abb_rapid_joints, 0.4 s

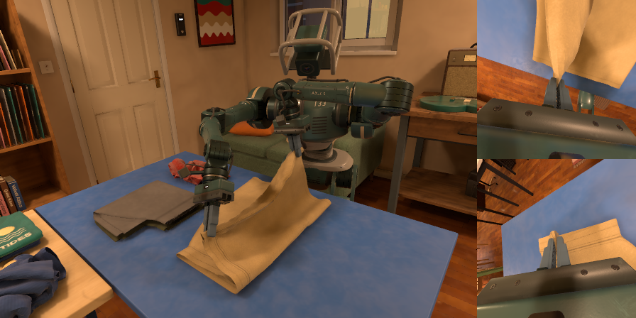R joints 93 9 -95 48 -103 49 -115, 739 -34 881, 65 23 -72, -17 -88 -43, 5. L joints 113 18 -88 109 114 -102 81, 336 46 948, -1 18 -98, -18 -97 -18, 3. Torso joints 245. Base. Camera 1225 342 1311, -80 -47 -37, -48 87 -6
T_ROB_R: MoveAbsJ [93.1,8.7,-94.6,48.0,-102.8,48.5,-114.6], vmax, fine, tool0;
T_ROB_R: g_MoveTo 4.9;
T_ROB_L: MoveAbsJ [112.8,18.4,-87.9,109.1,114.2,-102.1,80.9], vmax, fine, tool0;
T_ROB_L: g_MoveTo 3.3;
Set_torso [244.5];
Set_base [0.0,0.0,0.0];

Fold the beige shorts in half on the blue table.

T_ROB_R: MoveAbsJ [92.8,10.4,-94.5,49.9,-103.1,47.5,-113.6], vmax, fine, tool0;
T_ROB_R: g_MoveTo 6.2;
T_ROB_L: MoveAbsJ [112.7,15.2,-88.2,107.2,114.2,-101.8,82.5], vmax, fine, tool0;
T_ROB_L: g_MoveTo 0.0;
